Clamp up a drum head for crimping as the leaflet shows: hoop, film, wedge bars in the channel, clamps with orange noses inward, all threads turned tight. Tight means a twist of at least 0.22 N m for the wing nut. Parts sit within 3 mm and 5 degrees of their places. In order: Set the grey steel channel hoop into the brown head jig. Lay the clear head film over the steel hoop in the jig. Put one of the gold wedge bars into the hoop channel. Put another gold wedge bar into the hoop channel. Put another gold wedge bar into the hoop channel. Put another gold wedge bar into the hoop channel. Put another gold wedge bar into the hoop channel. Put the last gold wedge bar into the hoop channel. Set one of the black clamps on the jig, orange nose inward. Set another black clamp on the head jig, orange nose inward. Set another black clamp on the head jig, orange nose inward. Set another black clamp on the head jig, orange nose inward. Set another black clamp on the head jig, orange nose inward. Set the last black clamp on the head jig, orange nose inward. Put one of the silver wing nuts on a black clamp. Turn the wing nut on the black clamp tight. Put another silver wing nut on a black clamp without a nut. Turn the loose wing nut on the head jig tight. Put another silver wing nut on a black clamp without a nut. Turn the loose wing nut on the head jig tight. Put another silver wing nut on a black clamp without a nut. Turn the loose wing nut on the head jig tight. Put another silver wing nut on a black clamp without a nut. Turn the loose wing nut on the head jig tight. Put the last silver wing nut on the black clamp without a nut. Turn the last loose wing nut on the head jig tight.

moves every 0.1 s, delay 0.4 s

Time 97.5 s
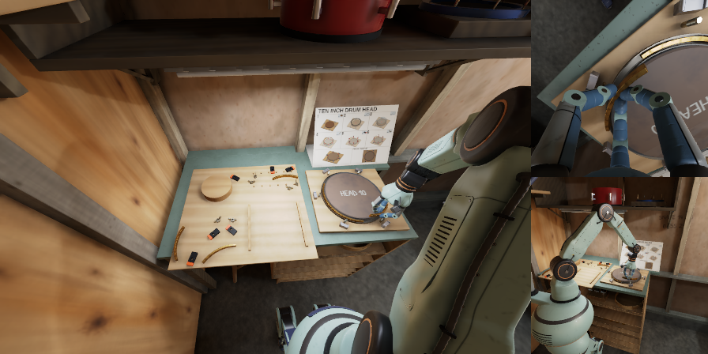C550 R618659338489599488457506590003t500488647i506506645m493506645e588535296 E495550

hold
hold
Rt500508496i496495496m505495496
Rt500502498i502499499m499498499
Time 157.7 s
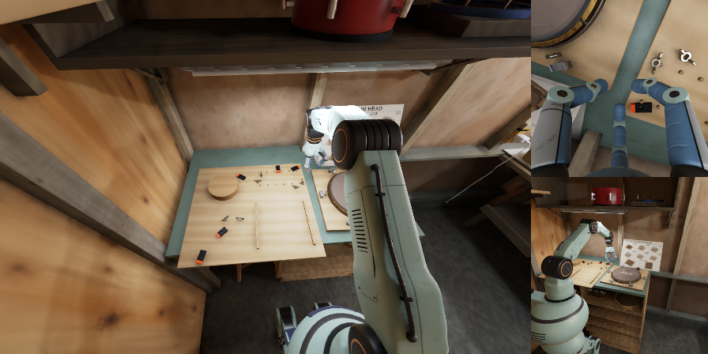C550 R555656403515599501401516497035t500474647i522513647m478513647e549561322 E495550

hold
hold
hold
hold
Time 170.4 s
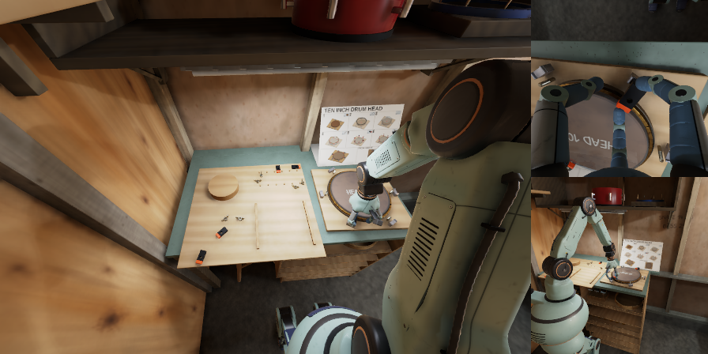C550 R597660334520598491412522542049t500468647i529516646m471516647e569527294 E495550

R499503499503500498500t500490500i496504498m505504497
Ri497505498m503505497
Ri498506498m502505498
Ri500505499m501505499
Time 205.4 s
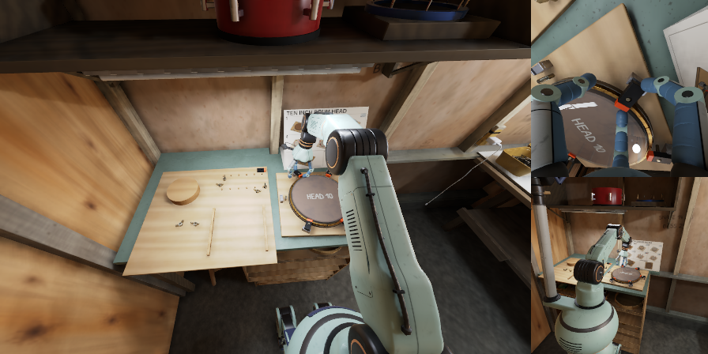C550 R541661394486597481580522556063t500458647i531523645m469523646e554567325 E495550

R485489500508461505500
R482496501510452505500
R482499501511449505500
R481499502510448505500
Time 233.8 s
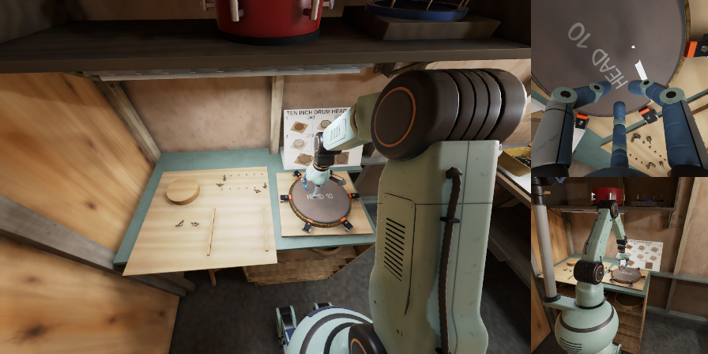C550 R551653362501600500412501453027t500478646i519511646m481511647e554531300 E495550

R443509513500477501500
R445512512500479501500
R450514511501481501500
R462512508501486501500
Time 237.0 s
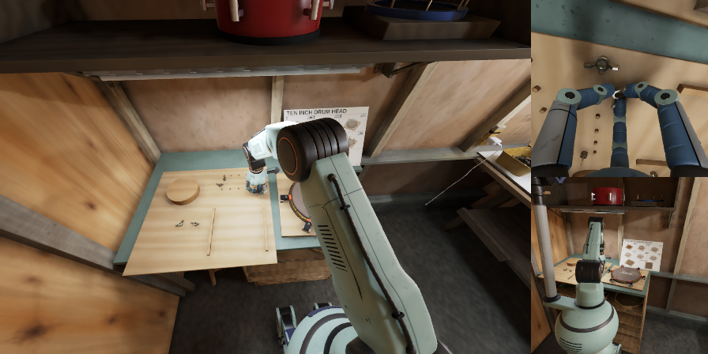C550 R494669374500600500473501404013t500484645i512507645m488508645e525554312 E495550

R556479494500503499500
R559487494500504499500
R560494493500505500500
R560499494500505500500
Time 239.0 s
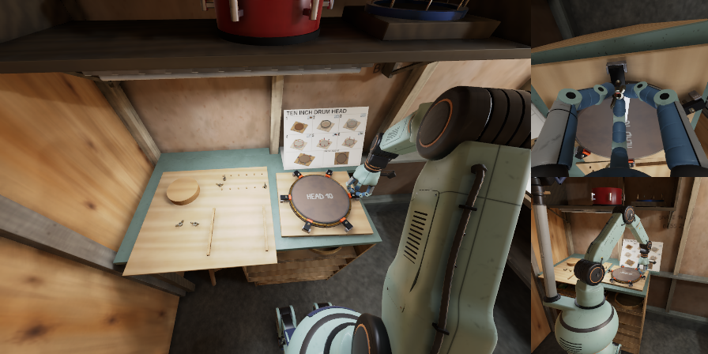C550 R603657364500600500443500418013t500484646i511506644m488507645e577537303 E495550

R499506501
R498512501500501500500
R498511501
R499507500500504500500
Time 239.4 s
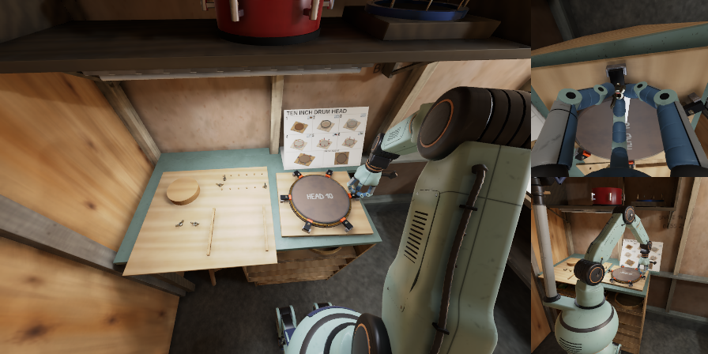C550 R603657364500600500443500418013t500484646i511506644m488507645e578537303 E495550

R499503501500524500500
R499502502500546500500
R499502502500555500500
R500502502500557500500t500505498m501494499
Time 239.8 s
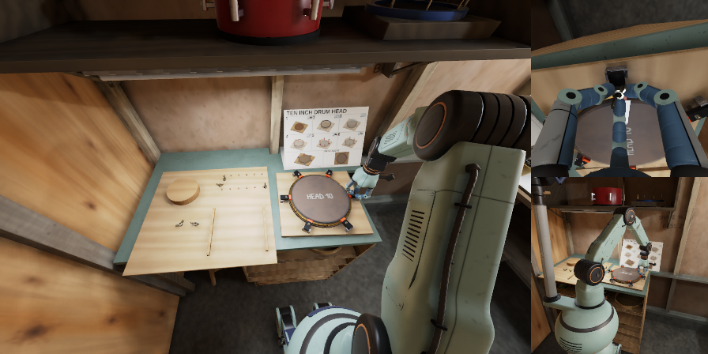C550 R603661364500600500442500419012t500484646i512507645m488507645e578539305 E495550

R500502503500559500500
R501502503500559500500
R501502503500558500500
R501502503500558500500
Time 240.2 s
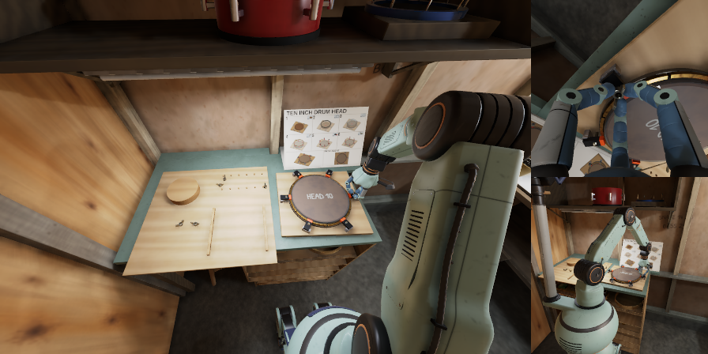C550 R603661364500600500404500472012t500484646i512506645m489508644e578539305 E495550

R502501502500558500500i496500499m499494499
R503500502500559500500
R503499502500559500500
R503498501500554500500
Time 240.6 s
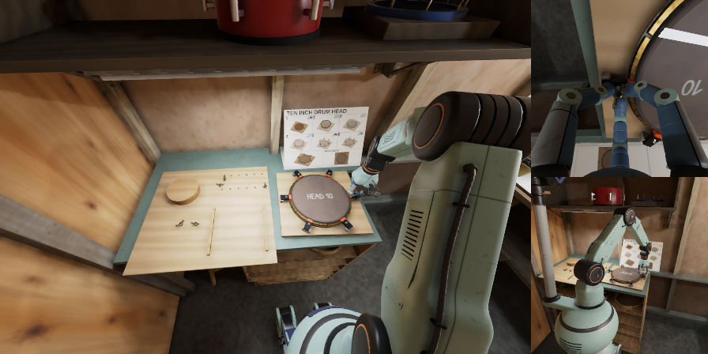C550 R603661365500600501417500556012t500484646i513506645m490507644e578540305 E495550

R502498501500533500500
R502498501500512500500
Ri499498499
hold
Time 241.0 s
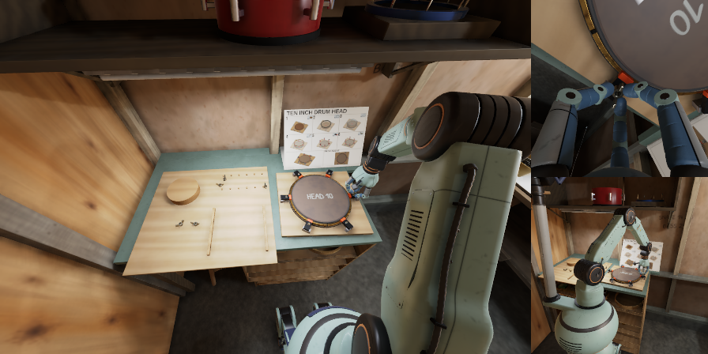C550 R603661365500600500489500599012t500483646i512507645m490507644e578540305 E495550

Rt500505498m499497500
R501496500t500502499i499500500m500499500
R500494500t500499500i501501500m499501500
R500496501t500497500i503502500m497501500
R500499503t500495500i505503500m495502500
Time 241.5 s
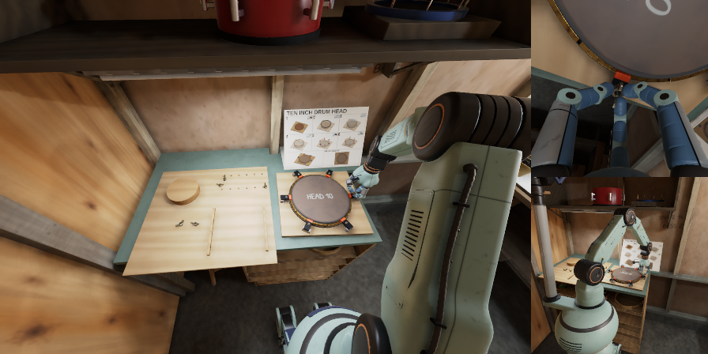C550 R604660365500600500509500600012t500483646i511507645m490507645e579540305 E495550

R500500504t500487500i513507501m485507501
R500500503i512507501
R498501503i510505501m489505501
R495501505i505503501
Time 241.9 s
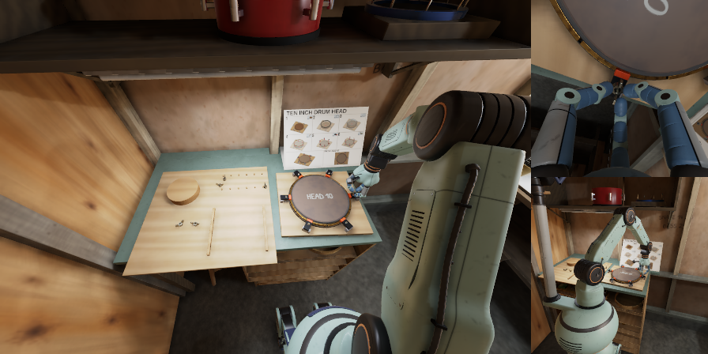C550 R604659366500600500509500600018t500480647i514508645m488508645e578539305 E495550

R494500506i503501501
R495499506
R497500503
R499500501
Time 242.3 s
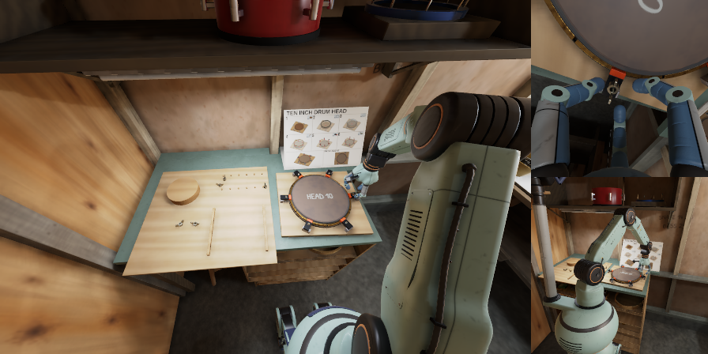C550 R603659367500600500509500600043t500469647i525514646m475515646e578540306 E495550

hold
hold
R491501505500482500500
R483501510500464500500
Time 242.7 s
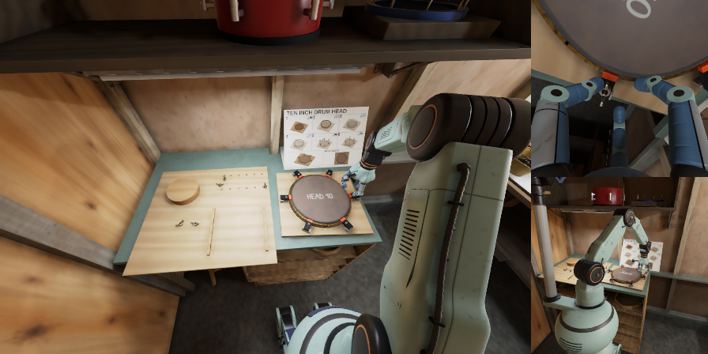C550 R601659369500600500509500600045t500469647i527515647m474515646e577541306 E495550

R486501512500457501500t500501500
R494501512500456501500
R500501507500456500500t500505499
R507500503501455500500
R510501495501456501500
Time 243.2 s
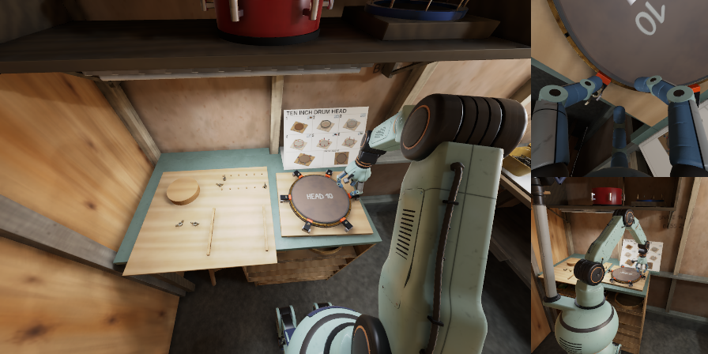C550 R597659372500600500475500597047t500466647i527515647m474515646e575541308 E495550

R511501488501456501500
R508500480500456500500t500497501
R505500474500456500500t500496501
R501500473500457500500t500496501
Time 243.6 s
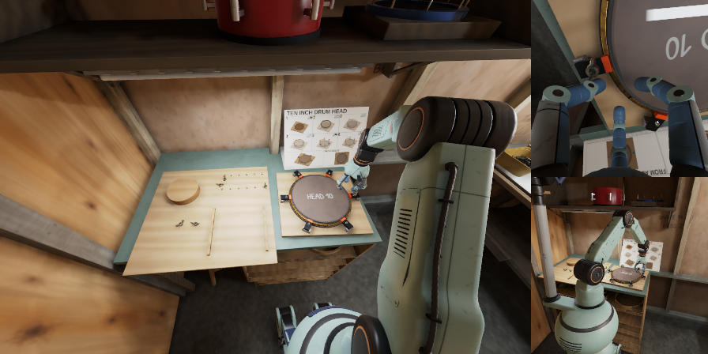C550 R598659373500600500415500553042t500473646i527515647m474515646e576543308 E495550

R499500474500458500500t500496501
R495500478500466500500t500497501
R491500483500476500500
R486500492499487500500t500502499
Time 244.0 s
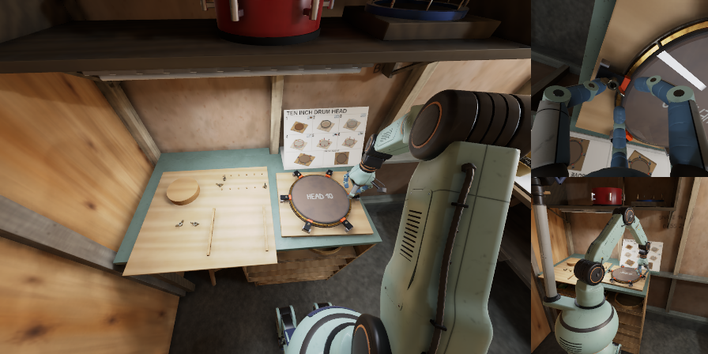C550 R600659365500600500400500498044t500471646i527515647m474515646e577539305 E495550

R485500501
R487501509t500505499
R490500514500500500500t500506499
R494500518t500504499
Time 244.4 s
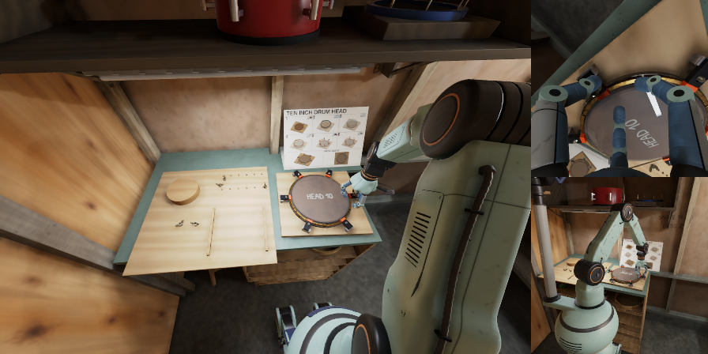C550 R597660356500600501411501454048t500464648i527515647m474515646e575534301 E495550

R499501518
R506501517
R512501513t500497501
R515500506
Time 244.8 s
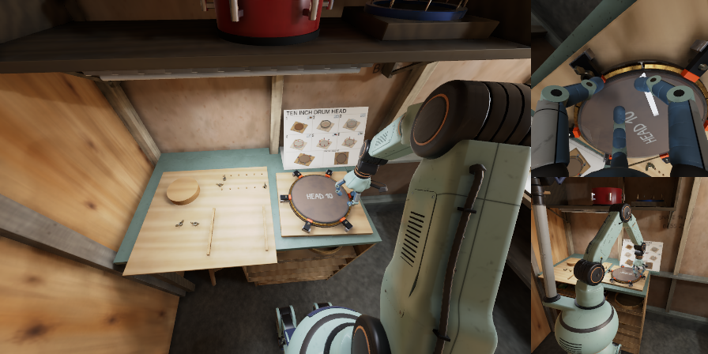C550 R592659360500600500412500453044t500471646i527515647m474515646e573535303 E495550

R516501499t500495502
R514501493t500494502
R510500489
R505500486t500496501
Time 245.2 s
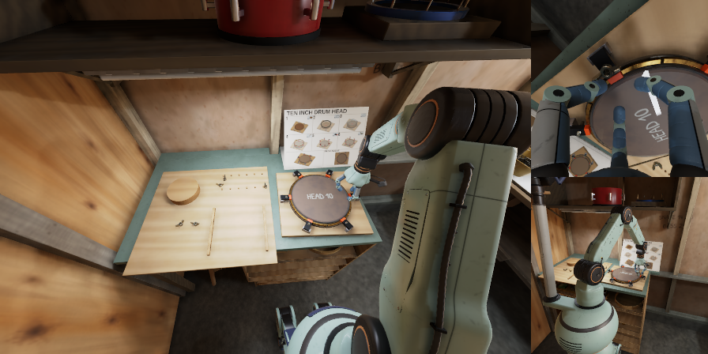C550 R595660365500600500412500453042t500473645i527515647m474515646e574538305 E495550

R501500485
R496500485
R491500487
R487500493t500503499
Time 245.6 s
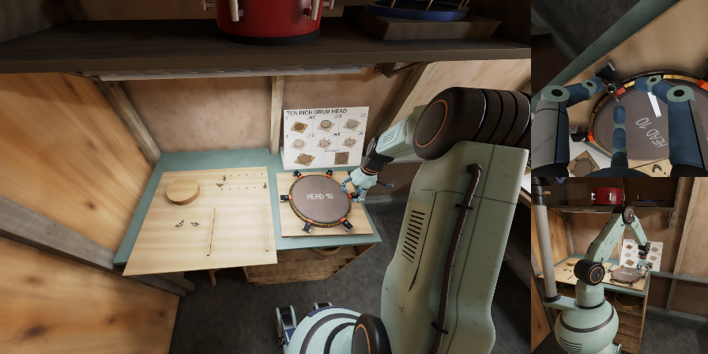C550 R600660362500600500412500453046t500468647i527515647m474515646e577538304 E495550

R484500499t500504499
R485500505t500505499
R488500511t500506498
R492500516t500506498
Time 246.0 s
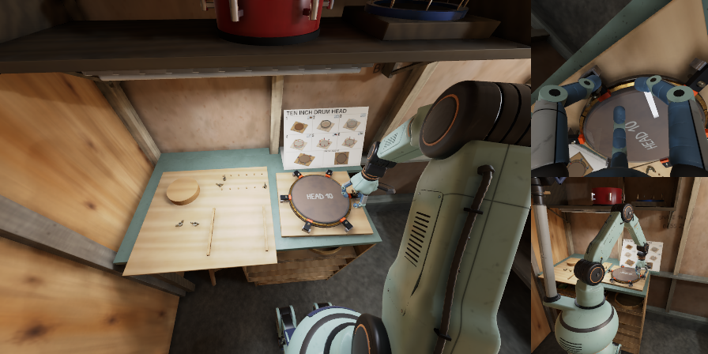C550 R597660356500600500412500453048t500464648i527515647m474515646e575534301 E495550

R497500518
R503500517t500502500
R508501515
R513501510t500497502
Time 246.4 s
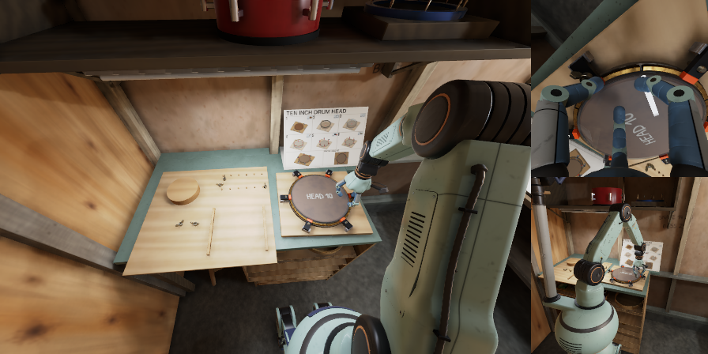C550 R592660360500600500411500454045t500470646i527515647m474515646e573535303 E495550

R516501504t500495502
R515501496t500493502
R513500490t500493501
R508500487t500494501
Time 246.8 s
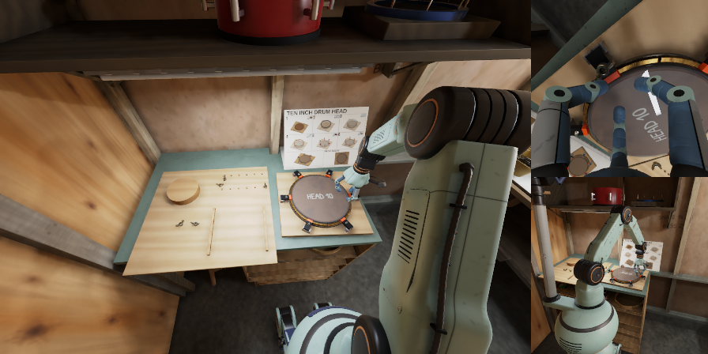C550 R594660365500600500412500453041t500475645i527515647m474515646e574537305 E495550

R504500487
R502500491
hold
Rt500502500
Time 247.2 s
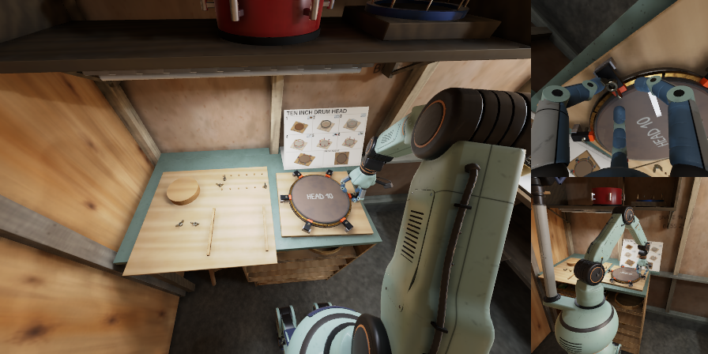C550 R600660363500600500412500453045t500469647i527515647m474515646e576538304 E495550

hold
R499500499t500503499
R497500494t500504499
R494500489t500505499
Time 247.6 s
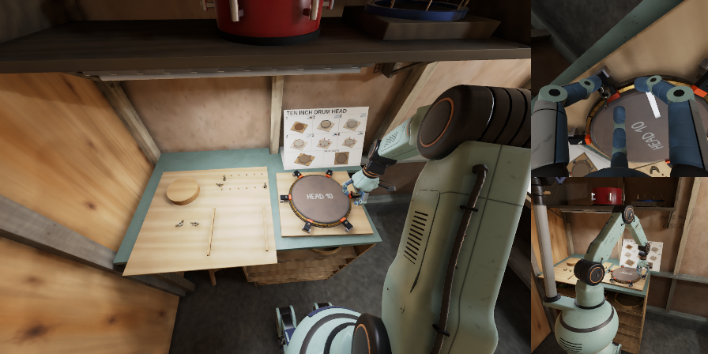C550 R601660360500600500412500453048t500465647i527515647m474515646e577536302 E495550

R489500490t500505499
R486500494t500505499
R486500500
R486500506t500505498
R489500511t500505498
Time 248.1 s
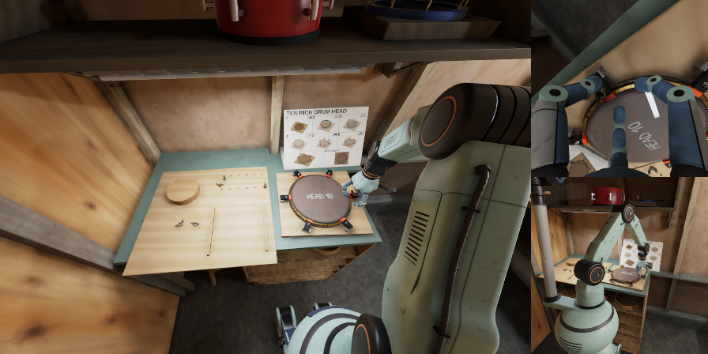C550 R599660357500600500412500453047t500467647i527515647m474515646e575535301 E495550

R493500514t500505499
R498500517
R503501517
R509501514t500497501
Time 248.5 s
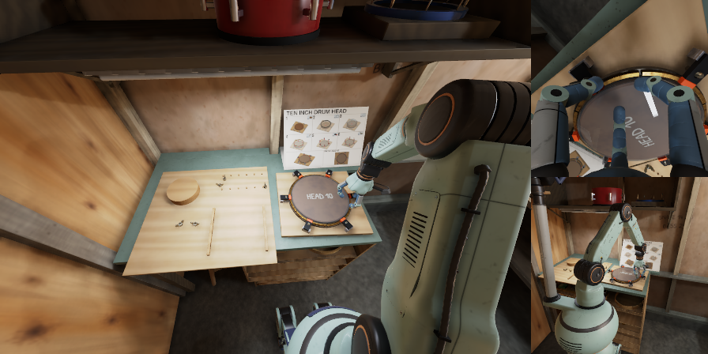C550 R594660357500600500412500453046t500468647i527515647m474515646e573534301 E495550

R513500510t500495501
R515501503t500494502
R515500498t500501502i495497500m504498501
R509494497i491495500m508495500
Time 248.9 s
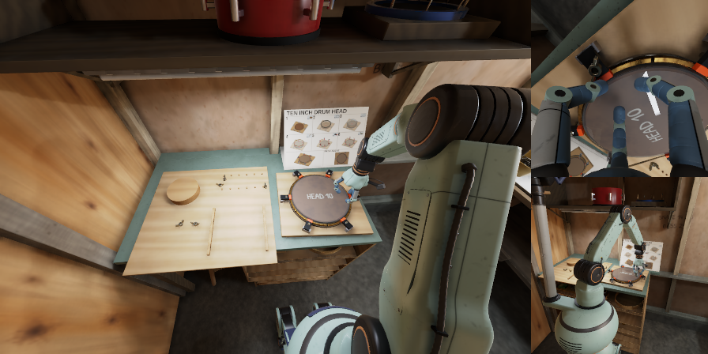C550 R593660364500600500412500453041t500475645i527515647m474515646e574538305 E495550

R504489498500501500500t500504500i495498500m505497500
R503489499500510500500t500505500i495498500m505497500
R505493499500519500500t500505498i496498498m504498498
R507497499500522500500t500513495i485491493m515492493
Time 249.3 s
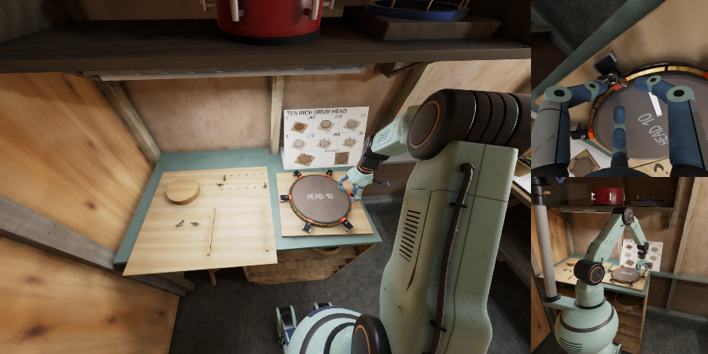C550 R598660365500600500412500453041t500473646i526515647m474515646e576539305 E495550

R507499499500523500500t500521490i475485485m525486485
R506500500500523500500t500518491i477487486m522487486
R505500500500522500500t500491505i510506506m490506506
R503500500500514500500
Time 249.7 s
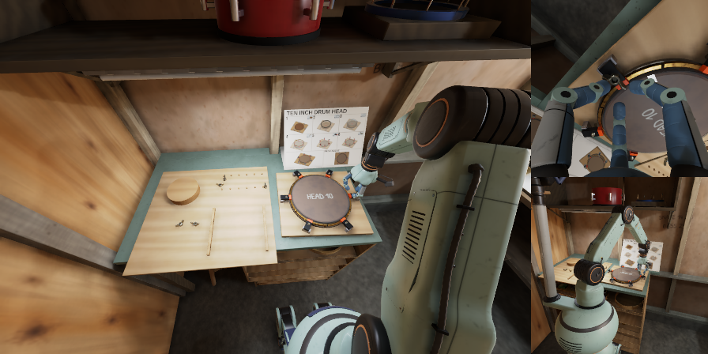C550 R600656365500600500406500466028t500478647i519511646m481511646e576537303 E495550

Rt500489505
hold
Rm498501501
R501501500
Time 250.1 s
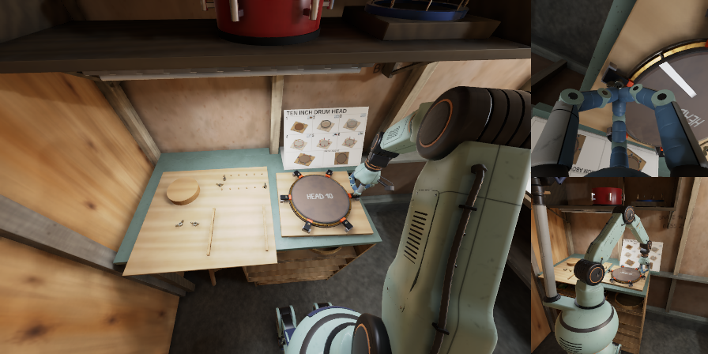C550 R603656364500600500400500500000t500491642i506503640m494503640e578537303 E495550

R505503500
R509506499500502500500
R507510498500515500500
R502511498500530500500
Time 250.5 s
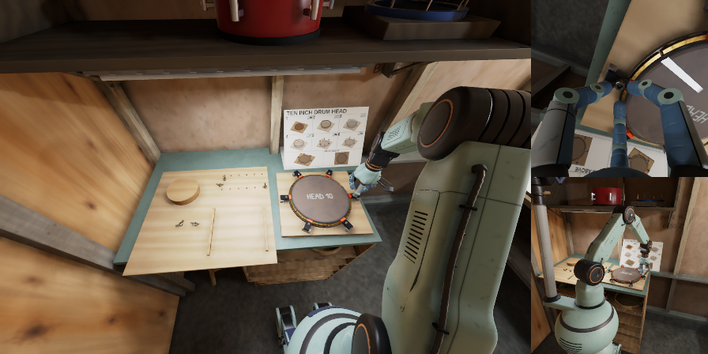C550 R603656364500600500400500503024t500480647i517510647m482510647e578537303 E495550

R498506497500542500500
R497502496499551500500
R497500496499555500500
R497500497500555499500
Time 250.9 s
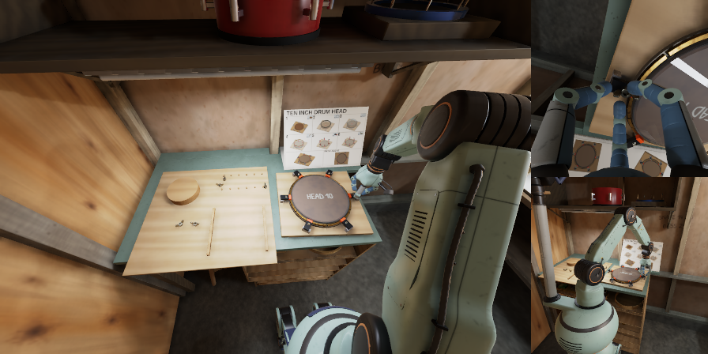C550 R606660364500600500403500526025t500480647i517510647m482510647e579539304 E495550

R496500498500556499500
R495500499500557500500
R495500500500556500500
R496500501500556500500
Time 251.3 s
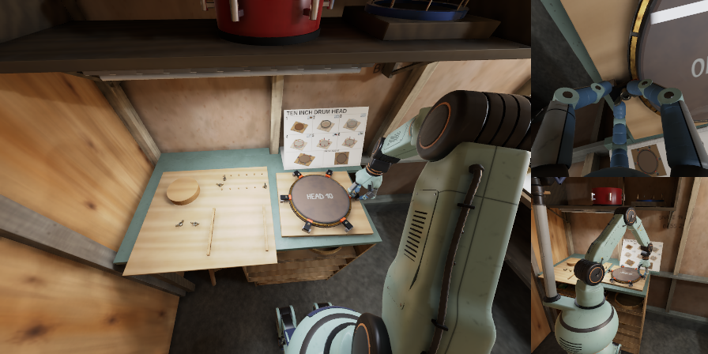C550 R605660362500600500443500582025t500480647i518509647m482511647e579539304 E495550

R496500502500556500500i499503500m501498499
R496500503500555500500
R497500504500555500500
R498500505500556500500i498505500m501497499
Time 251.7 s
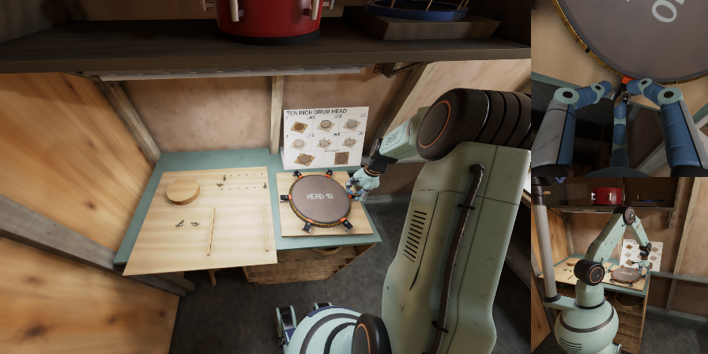C550 R602660362500600500534500594025t500480647i519508647m482511647e578538304 E495550

R499500505500556500500m502496499
R500500505500557500500
R502500505500556500500i499508501m503493498
R502500504500553500500i500509501m504491498
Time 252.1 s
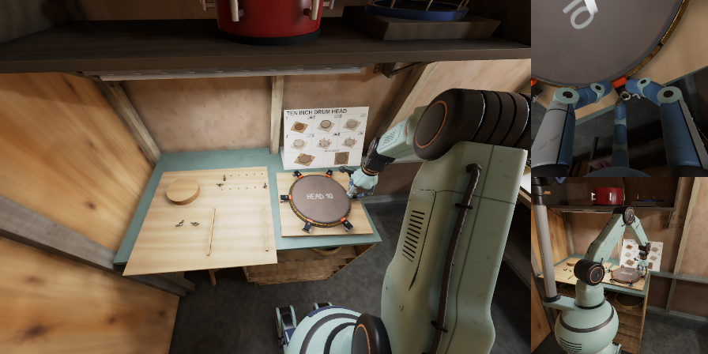C550 R601660363500600500588500547026t500480647i519506646m481513647e577538304 E495550

R502500502500533500500i500512502m505489497
R501500500500512500500i500515502m506487497
Ri500517503m506485496
Ri500519503m506483496
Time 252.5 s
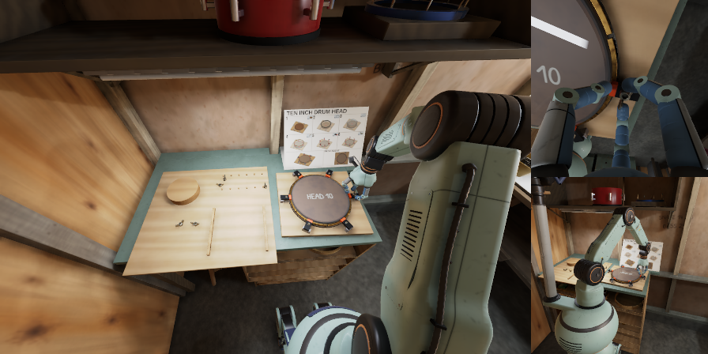C550 R601660366500600500590500457028t500480647i518500645m481519648e577540305 E495550

R500500499500498500500i500521503m506482495
R500500498500485500500i500522503m507480495
R500500497500471500500i500524503m507479494
R500498496500462500500i499524503m507480494
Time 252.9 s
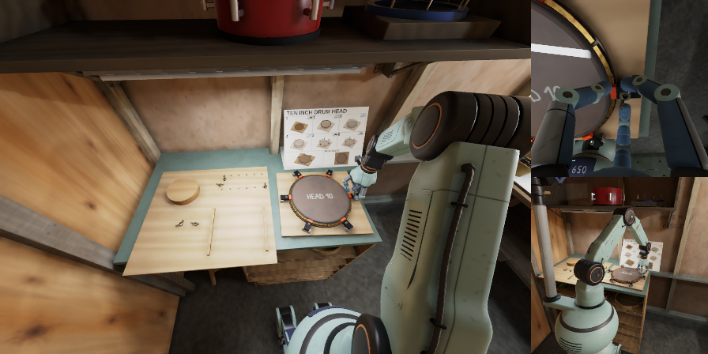C550 R601660366500600500586500449028t500480647i519500645m481520648e577540305 E495550

R500495496500460500500i499523502m507479493
R499486498500473500500i498522501m507481493
R495477501500485500500i497520500m507483493
R478476504500477500500i494513498
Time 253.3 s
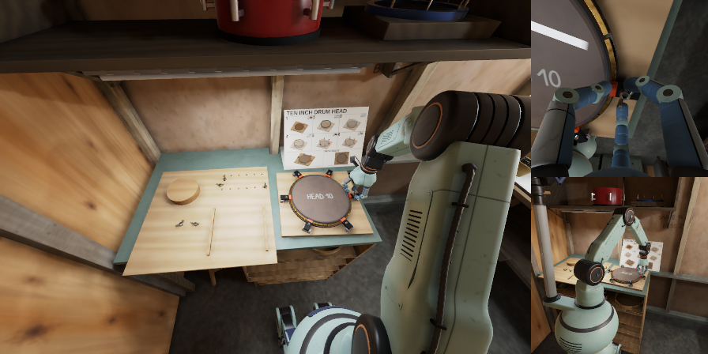C550 R601660365500600500599500485027t500480647i520506646m481513648e577539305 E495550

R460481507500462500500t500498500i500491500m500504501
R450488509500453501500i502484500m494512505
R449493510499451501500i502484500m493514505
R449497510500450500500m496510503
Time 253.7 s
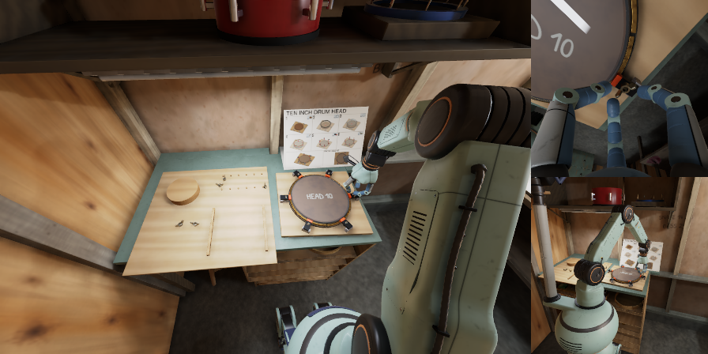C550 R599654365500600500599500517029t500480647i518528647m486497642e575536303 E495550

R447499510500449501500i500496499
R447500510500448501500
R448500510500449501500
R447500510500449501500
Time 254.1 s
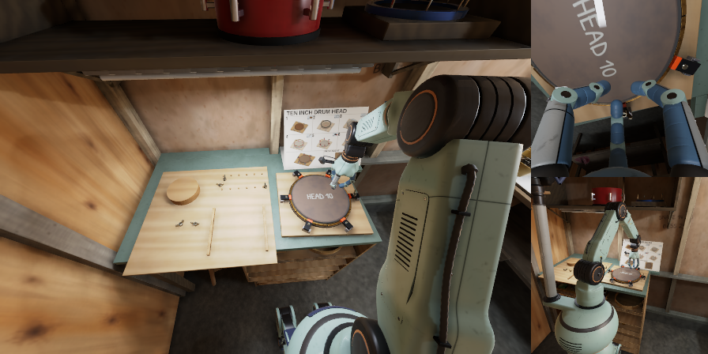C550 R574649369501600500556499583027t500478647i519513647m482508646e563532301 E495550

R447501510500448501500
R446502510500448501500
R446503510500449501500
R445509510500448501500
